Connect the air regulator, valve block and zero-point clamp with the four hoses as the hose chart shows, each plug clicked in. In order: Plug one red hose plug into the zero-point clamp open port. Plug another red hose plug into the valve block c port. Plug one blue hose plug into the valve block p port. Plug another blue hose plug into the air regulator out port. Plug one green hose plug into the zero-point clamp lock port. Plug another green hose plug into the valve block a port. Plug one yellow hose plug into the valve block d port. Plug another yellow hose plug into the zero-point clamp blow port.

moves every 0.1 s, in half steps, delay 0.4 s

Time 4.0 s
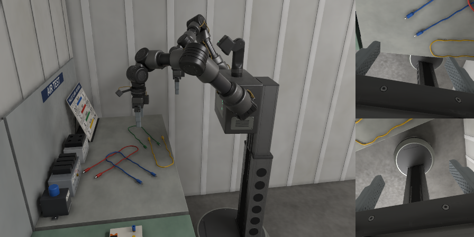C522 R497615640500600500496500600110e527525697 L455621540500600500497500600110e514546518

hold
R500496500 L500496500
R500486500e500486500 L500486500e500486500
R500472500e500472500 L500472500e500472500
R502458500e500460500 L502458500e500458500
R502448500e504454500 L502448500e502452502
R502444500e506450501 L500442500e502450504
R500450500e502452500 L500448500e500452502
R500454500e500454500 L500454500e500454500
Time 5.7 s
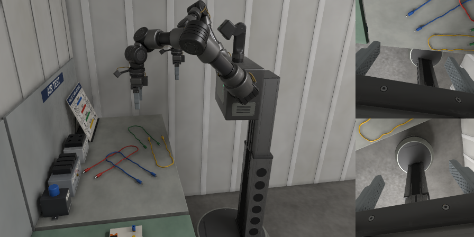C522 R497591640500600500496500600110e528502698 L455598540500600500497500600110e515523519

R500464500e494458499 L500464500e498460496
R500478500e492468499 L500478500e497470494
hold
R500498500
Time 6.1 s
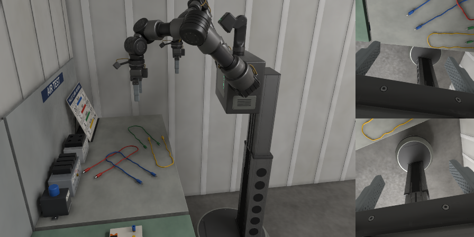C522 R497584640500600500497500600110e528496698 L455590540500600500497500600110e515516519

hold
hold
hold
hold
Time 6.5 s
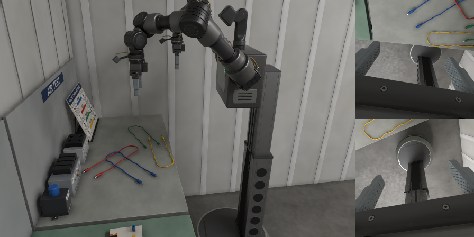C522 R497579640500600500496500600110e527489697 L455585540500600500497500600110e514510518

B500500504
B500500513
B500500525
R500500496 L502500496 B500500536
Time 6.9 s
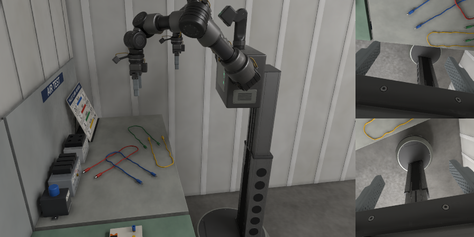C522 R497579640500600500496500600110e527489697 L455585540500600500497500600110e514510518

B500500545
B500500554
R502498496 L502498496 B500500562
L502498498 B500500569
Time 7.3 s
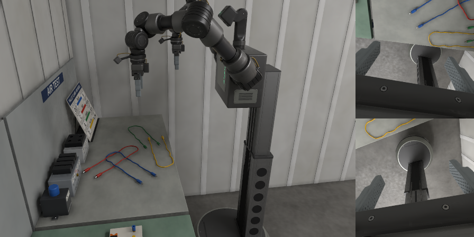C522 R496579637500600500493500600110e525489695 L458585535500600500493500600110e518510515

B500500574
L502500498 B500500577
R502500498 B500500581
B500500581
